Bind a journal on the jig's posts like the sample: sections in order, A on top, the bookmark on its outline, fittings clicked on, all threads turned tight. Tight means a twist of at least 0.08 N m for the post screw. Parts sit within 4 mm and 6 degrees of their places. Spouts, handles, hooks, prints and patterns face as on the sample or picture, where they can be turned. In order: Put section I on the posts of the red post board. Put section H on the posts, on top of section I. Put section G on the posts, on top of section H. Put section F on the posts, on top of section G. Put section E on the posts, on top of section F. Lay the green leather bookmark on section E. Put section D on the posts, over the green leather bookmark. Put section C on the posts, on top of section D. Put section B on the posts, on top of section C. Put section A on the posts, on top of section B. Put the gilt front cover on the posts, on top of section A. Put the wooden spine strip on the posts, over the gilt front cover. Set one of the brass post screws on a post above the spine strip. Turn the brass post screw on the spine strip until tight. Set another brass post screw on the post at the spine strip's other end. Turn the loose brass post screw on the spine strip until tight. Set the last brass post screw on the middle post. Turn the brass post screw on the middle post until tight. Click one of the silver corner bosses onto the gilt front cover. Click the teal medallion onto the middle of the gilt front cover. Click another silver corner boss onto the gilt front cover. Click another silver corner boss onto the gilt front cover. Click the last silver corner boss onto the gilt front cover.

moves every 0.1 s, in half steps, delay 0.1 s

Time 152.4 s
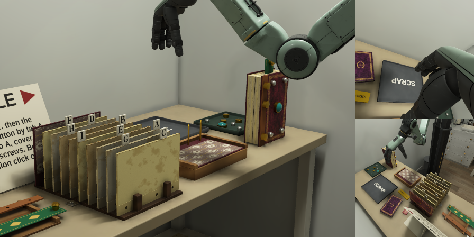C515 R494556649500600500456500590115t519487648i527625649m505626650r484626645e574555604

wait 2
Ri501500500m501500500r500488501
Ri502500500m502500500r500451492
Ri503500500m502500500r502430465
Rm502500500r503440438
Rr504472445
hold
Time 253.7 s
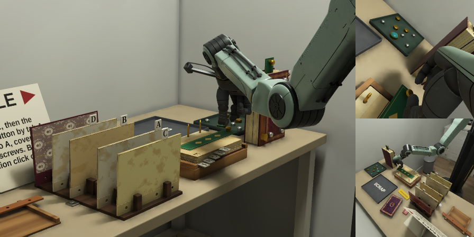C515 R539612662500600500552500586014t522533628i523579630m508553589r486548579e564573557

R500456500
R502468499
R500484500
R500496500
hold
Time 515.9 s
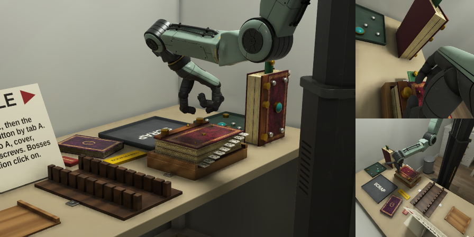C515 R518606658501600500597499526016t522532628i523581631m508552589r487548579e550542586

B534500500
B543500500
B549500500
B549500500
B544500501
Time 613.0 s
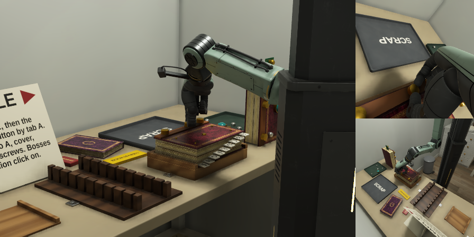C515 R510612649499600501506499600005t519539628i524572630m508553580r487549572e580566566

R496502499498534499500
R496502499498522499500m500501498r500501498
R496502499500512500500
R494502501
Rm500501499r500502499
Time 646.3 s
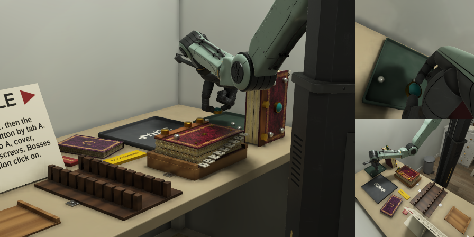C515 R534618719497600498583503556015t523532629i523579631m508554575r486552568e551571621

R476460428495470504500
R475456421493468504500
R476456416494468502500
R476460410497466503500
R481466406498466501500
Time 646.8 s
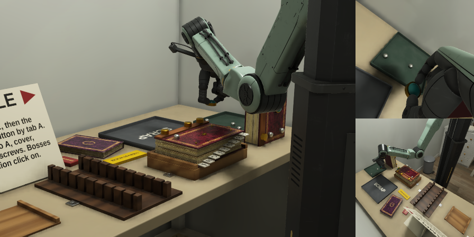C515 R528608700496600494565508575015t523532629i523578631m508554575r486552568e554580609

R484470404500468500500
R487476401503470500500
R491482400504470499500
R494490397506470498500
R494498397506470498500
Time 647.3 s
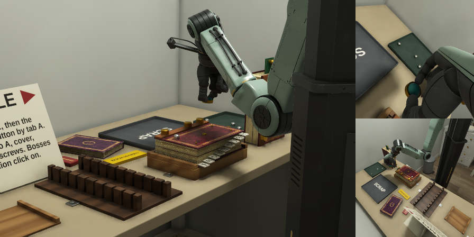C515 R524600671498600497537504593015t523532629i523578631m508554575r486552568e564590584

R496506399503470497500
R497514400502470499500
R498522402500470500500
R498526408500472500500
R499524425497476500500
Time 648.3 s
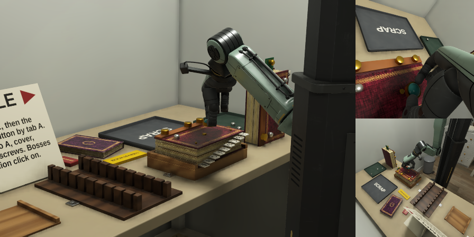C515 R523606633500600500499500600015t523532629i523578631m508554575r486552568e588592559

hold
R494508502
R488516502
R488518502
R490518501
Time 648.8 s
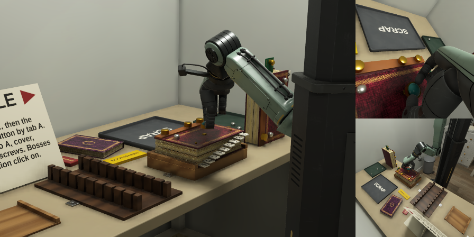C515 R522608633500600500499500600015t523532629i523578631m508554575r486552568e588592559

R493516501502500499500
R498514501
R500512500
R502512499
hold
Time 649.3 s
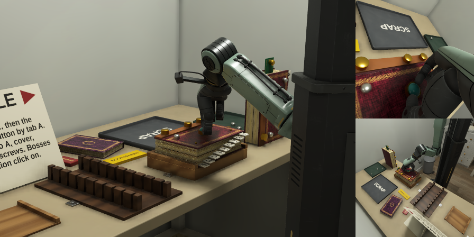C515 R521612633500600500499500600015t523532629i523578631m508554575r486552568e589592559

hold
R500502500
hold
Rt499505498i501495498
R500500500t500502499i500498499
Rt500499500i500501500
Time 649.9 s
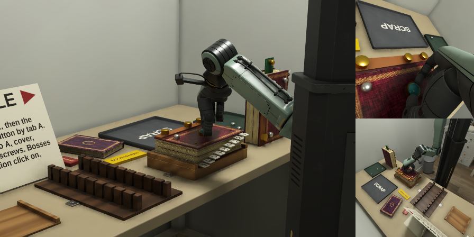C515 R521613633500600500499500600015t523532629i523579631m508554575r486552568e589592558

hold
Rt500498500i500501500
Rt500498500i500501500
Rt500496501i499503500
Rt500495500i499505500
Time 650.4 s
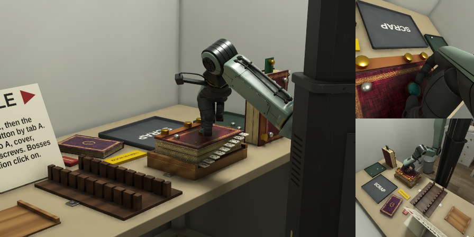C515 R521613633500600500499500600018t523530629i523581631m508554575r486552568e589592558

Rt500497500m500500501r500500501
Rt500500499m500499506r500498505
Rm500499507r500499506
Rm500500507r500499506
R500498500m500500507r501499506
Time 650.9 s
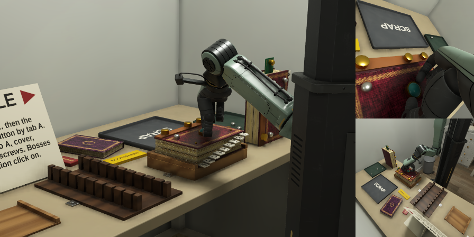C515 R521613633500600500499500600023t523527628i522585631m508553581r486551573e589592558

R500490500m500499506r501498505
R500482500m500499505r501498504
R500480500r500499502
R500482500
R500488500
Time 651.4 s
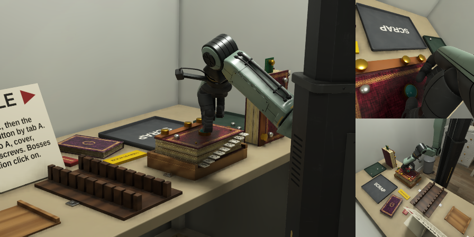C515 R521609633500600500499500600022t523528628i522585631m508552589r487548579e588592559

hold
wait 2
R497502500t500503500i501496499
Rt500505501i501495500
R497502500t500504500i501495500
Rt499503500i500495500
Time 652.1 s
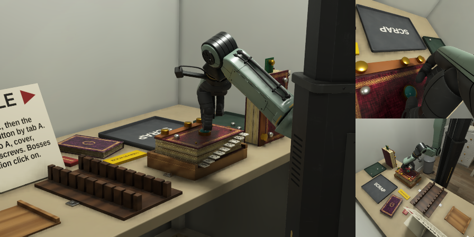C515 R520608633500600500499500600018t523530629i523582630m508553589r487548579e587592560

R500502500i500495500
R500502500t500502500i501495500
R500504500t500502500i500495500
R500504500t500503500i500495500
R500506500t500504500i500495500
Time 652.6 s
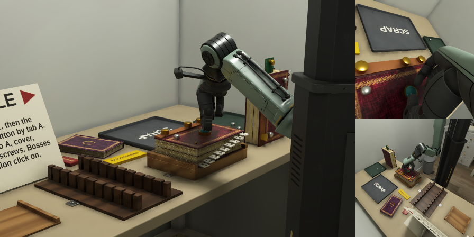C515 R520609633500600500499500600011t522534629i524575631m508553589r487548579e587592560

R500506500t500504500i501495500
R500508500t500504500i501495500
R500510500t500503500i501495500
R500514500t500503500i500495500
R500520497t500504500
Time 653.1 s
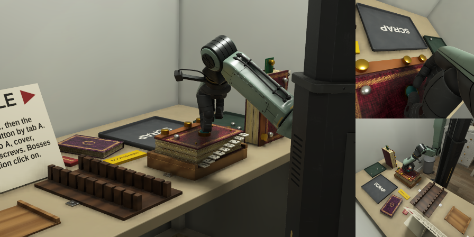C515 R520611633500600501499499600003t522538629i525569631m508553589r487548579e588592559

R500524497t500505500i500495500
R500528497
R500532497
R500534497
hold
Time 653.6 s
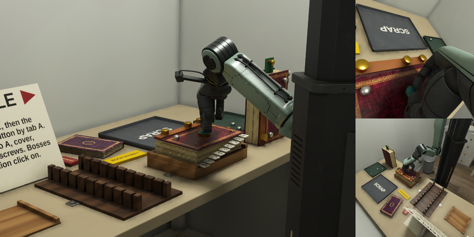C515 R520611633499600502499498600003t522538629i524568631m508553589r487548579e589592559

hold
R502524499t501500500i499508500
R502516499t501497500i499512500
R500506500497500497500i498513501
R501494502t500495503i498511502
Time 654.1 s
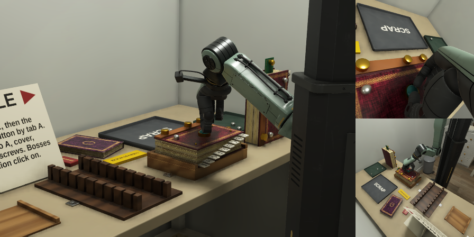C515 R520612633500600500499500600006t522539626i524576630m508553589r487548579e588592559

R503486500t501495503i500501500
R503480500t500497502i500497500
R503486500t500501500i501495500
hold
R500500500
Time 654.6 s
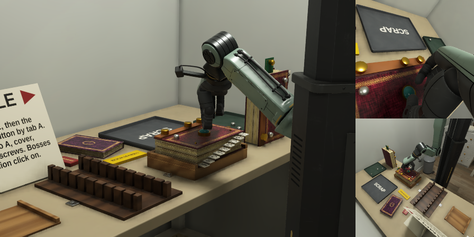C515 R521608633500600500499500600013t523534630i523579631m508553589r487548579e587592560

hold
R498498501
R499486511500502500500
R499472527500506500500
R495468559497512500500
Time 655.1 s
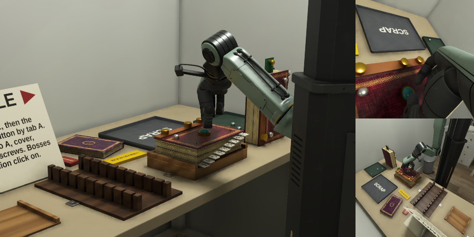C515 R520607634500600500499500600011t522535629i524577631m508553589r487548579e586592561

R493472587496520501500
R493474603496524501500
R494478607497528500500
R502488608499534498500
R510500607502540499500
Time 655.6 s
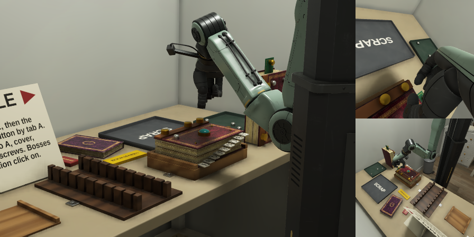C515 R519599660499600496521504598010t522535629i524577631m508553589r487548579e563590583

R517514606502546499500
R524528603503550500500
R532536599504552499500
R538540594506552498500
R545540590506548498500
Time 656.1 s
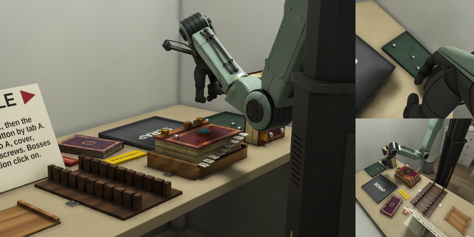C515 R525604686498600496558504581010t522535629i524577631m508553589r487548579e556585598

R551540588503544497500
R557538586503540497500
R561538582503536497500
R562538579504534499500
R558534571504530499500
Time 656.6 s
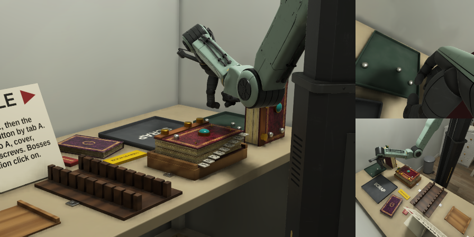C515 R539614710499600498586502551010t522535629i524577631m508553589r487548579e553575617

R547526555502524499500
R531518537502516499500
R516510518502508499500
hold
hold
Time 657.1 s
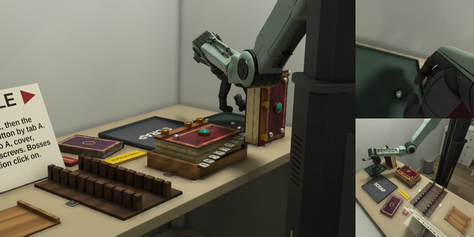C515 R550621724500600499594501534010t522536629i524577631m508553589r487548579e554566629

hold
R495520507
R493538514
R493542514
R495540510503500500500
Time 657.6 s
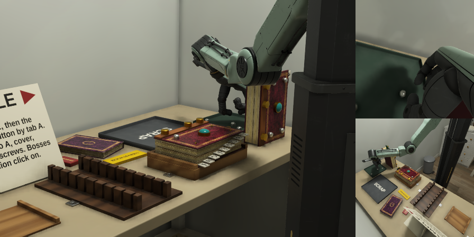C515 R549626725500600499594500534010t522536629i524577631m508553589r487548579e553564632

R497534505
R498524501
R500512500
hold
hold
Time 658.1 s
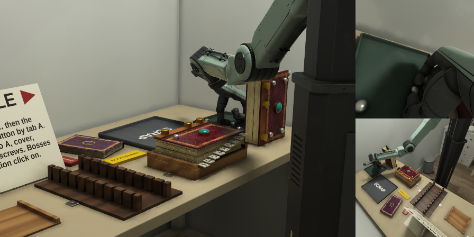C515 R548633726500600500594500534010t522536629i524577631m508553589r487548579e552563632

hold
Rt500501500i500496500
Rt500502500i500495500
Rt500503500i501495500
Rt500503500i501495500
Rt500503500i501495500
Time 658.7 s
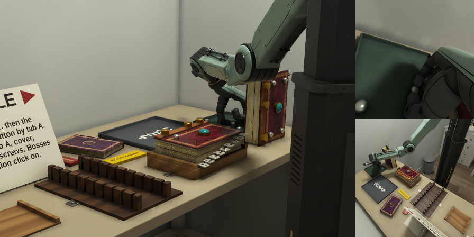C515 R548633726500600501594500534006t523538629i524572631m508553589r487548579e552563632

Ri500495500
Rt500498499i500499499
Rt500501498i500498498m500500499r500500499
Rt500502498m500500496r500500497
Rt500504499i500497499r500500496
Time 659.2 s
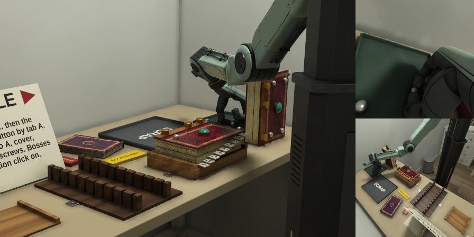C515 R548633726500600501594500534003t522539628i524569630m508553588r487548578e552563632

Rm500500496
Rm500500496r500500497
Rt500504499i500496499r500501497
Ri501496499
Rm500500499r500501498
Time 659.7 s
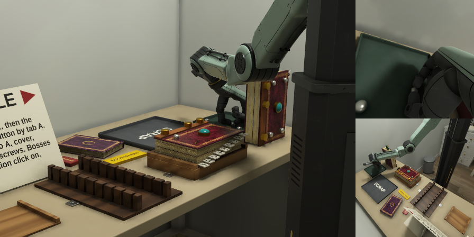C515 R548632726500600501594500534002t522539629i524568631m508553582r487549573e552563632

Rt501505498i501495498m500500498r500501498
hold
Rt501507497i501494497m500500497r500501497
R500496500
R500486500m500501497r500501497
R496470495500496500500
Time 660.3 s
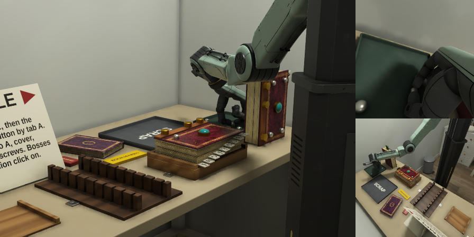C515 R548632726500600500594500534002t522539629i525568631m508553579r487551569e552564632

R491456489500492500500
R481454474497486500500
R468462456496476501500m500500499
R459468443496468501500
R452468434494462502500
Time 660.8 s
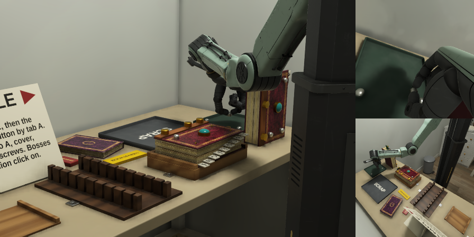C515 R544622721499600499590501544003t522539629i525568631m508554577r487551568e553570625

R446464427493458504500
R445460423494456502500
R450456422495456504500
R459454417497456503500
R469452414497458500500
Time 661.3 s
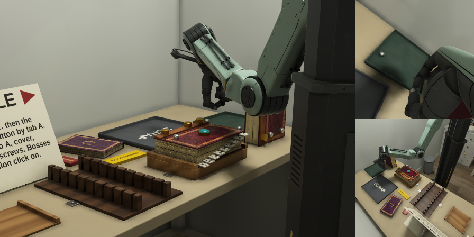C515 R530611701498600495566505575003t522539629i525568631m508554576r487551568e555581607

R479456410498460501500
R488464405500460500500
R500484401503460500500
R508502399503462500500
R517516402504466502500
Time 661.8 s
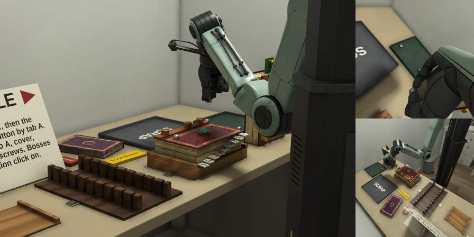C515 R526601675500600496532503595003t522539629i525568631m508554576r487551568e562589588

R517522409504470502500
R513520429501478502500
R510514453501484502500
R505508478
hold
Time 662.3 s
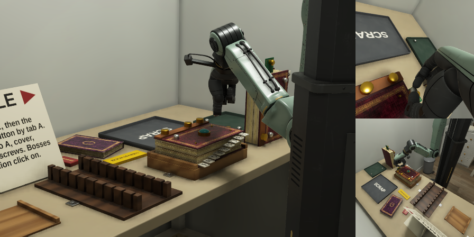C515 R530605654500600501508499600003t522539629i525568631m508554576r487551568e578593566

R500500500
R500500500
hold
R493508501
R486518502
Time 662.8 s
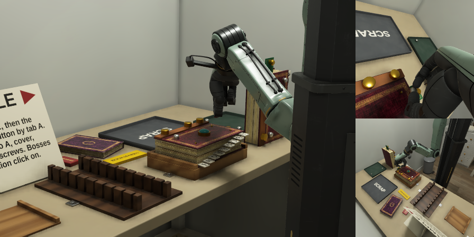C515 R530606653500600500507500600003t522539629i525568631m508554576r487551568e579593566

R484522503
R487520503
R491516502
R497514500
R500514500
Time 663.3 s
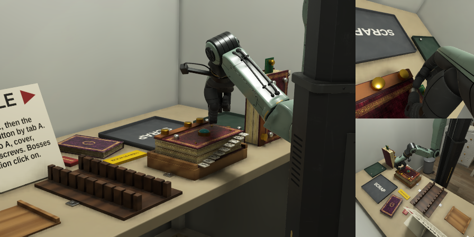C515 R526611654500600500507500600003t522539629i525568631m508554576r487551568e579593565

R500512500
R500506500
hold
R500502500
hold
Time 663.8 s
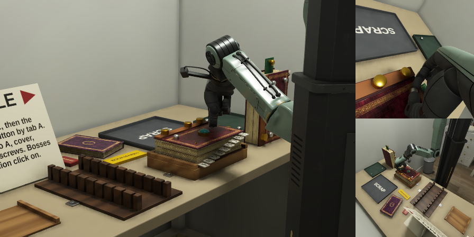C515 R526613654500600500507500600003t522539628i525568631m508554576r487551568e580593565

Rt502507497i501492496
R500506500t502511496i502489494
R500510500t502512495i502488493
R500514500
R500520500
R500524500
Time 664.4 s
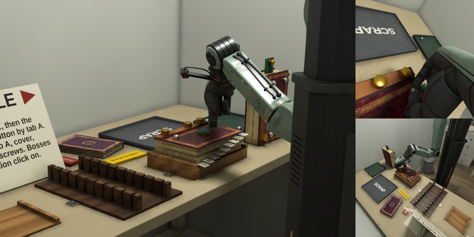C515 R526613654499600501507499600003t522539628i524568631m508554576r487551568e580592564

R500528500
R500530500
R499532498
hold
hold
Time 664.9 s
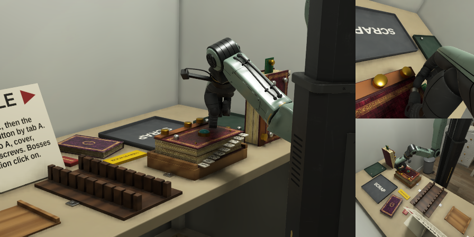C515 R526614654499600502508499600003t522539626i525569629m508554576r487551568e580592564

R500524500
R500518500
R500510500
R502506499
R502502499
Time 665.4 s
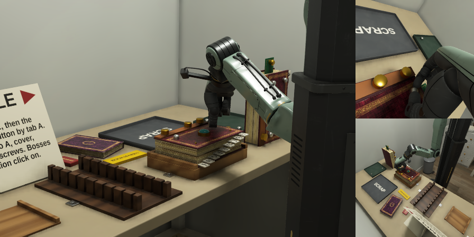C515 R526613654499600501507499600003t522539627i524568630m508554576r487551568e580593564

R500500500
R500500500
hold
hold
R500498500
R500496500
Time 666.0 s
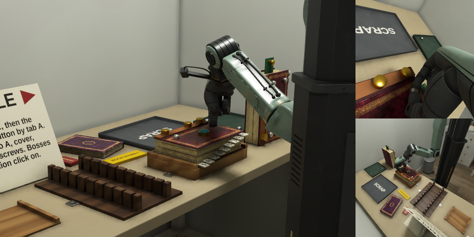C515 R526613654500600500507500600002t522540628i524568631m508554576r487551568e580593565

R500496500
hold
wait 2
R500498500
R500496500
R500496500
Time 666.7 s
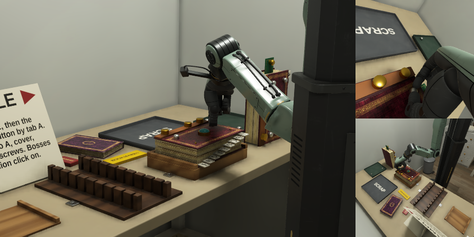C515 R526612654500600500507500600002t522540629i524568631m508554576r487551568e579593565

hold
hold
R500502500t501506498i501494497
R500506500t500499500i500499500
Ri500501500
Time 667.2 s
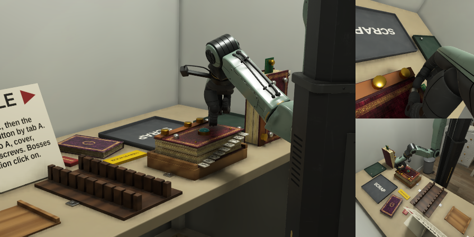C515 R526612654500600500507500600002t522540629i524568631m508554576r487551568e579593565

R500498500
R500480500t500499500i500502500
R501462507499498498500t500498500i499504500m500499502r500499502
R501460538493494498500t500495500i499508500m500499507r500498506
R500466574487492500500i499507499r500499506
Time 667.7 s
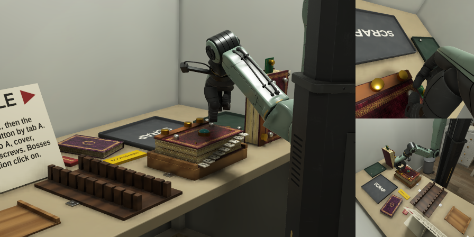C515 R526608655500600500507500600005t522538629i524570631m508553577r487551568e578593567

R502474598483494499500m500500507r500499507
R504482607483498499500t501500500m500500507r500499506
R508498609483510501500r500499505
R512512607484522503500
R514528603487534503500
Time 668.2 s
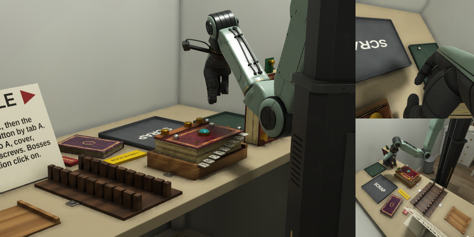C515 R527603682499598483508517598011t522535629i523577630m508552588r487549579e562585599

R514538601491544505500
R515542598497546503500m500500501
R512540597503542497500
R503538597512538492500
R498534596518534490500
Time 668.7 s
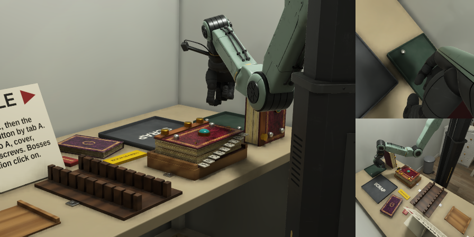C515 R531612707490597478540524588011t523535629i523577630m508552589r487549579e558577616

R495530590522526486500
R493526582525522486500
R492520565522518489500
R493516545516512491500
R495510525510506494500
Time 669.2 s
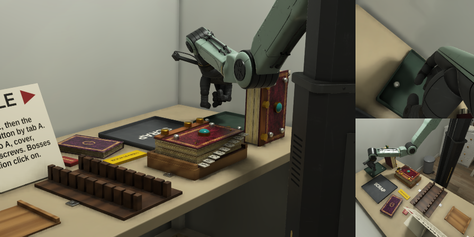C515 R530620733498600496563504578011t523535629i523577630m508552590r487549579e550564630

hold
hold
R499500498503500500500
R500502500
R498512504
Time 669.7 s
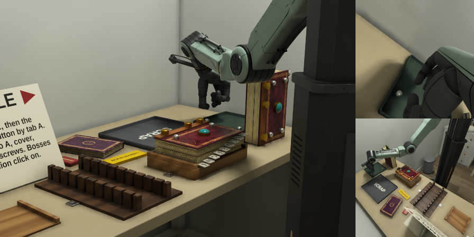C515 R530620735500600500564500577011t523535629i523577630m508552590r487549579e549564630

R494524508
R491534511
R492540512500502500500
R494534508
R495524504
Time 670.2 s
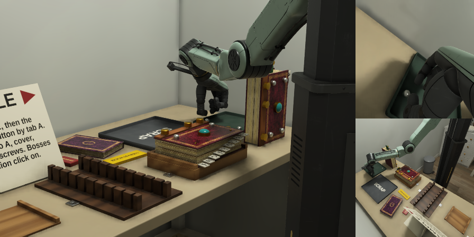C515 R528629737500600500565500576011t523535629i523577630m508552590r487549579e547559634

R500518500
R500514500
R500510500
hold
hold
